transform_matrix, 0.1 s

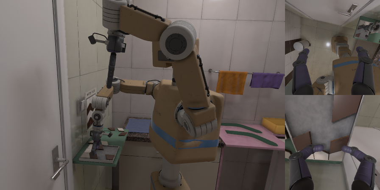R 419 -152 32, 10 -2 -99, 19 98 0, 44, tips 0 -30 130, 0 30 130. L 334 199 513, 15 0 -99, 0 -100 0, 126, tips 0 75 146, 0 -74 147. Base. Camera 329 816 604, -18 -96 -22, -98 17 4
right matrix: -0.977 0.190 0.100 0.419 0.189 0.982 -0.016 -0.152 -0.101 0.003 -0.995 0.032; gripper: 0.044; thumb: 0.000 -0.030 0.130; index: 0.000 0.030 0.130
left matrix: 0.989 -0.002 0.148 0.334 -0.001 -1.000 -0.003 0.199 0.148 0.002 -0.989 0.513; gripper: 0.126; thumb: 0.000 0.075 0.146; index: 0.000 -0.074 0.147
base: 0.000 0.000 0.000

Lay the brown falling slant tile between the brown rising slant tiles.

right matrix: -0.996 0.025 0.081 0.394 0.025 1.000 0.002 -0.193 -0.081 0.004 -0.997 0.032; gripper: 0.041; thumb: 0.000 -0.029 0.130; index: 0.000 0.029 0.131
left matrix: 0.989 -0.002 0.149 0.333 -0.002 -1.000 0.000 0.198 0.149 0.000 -0.989 0.513
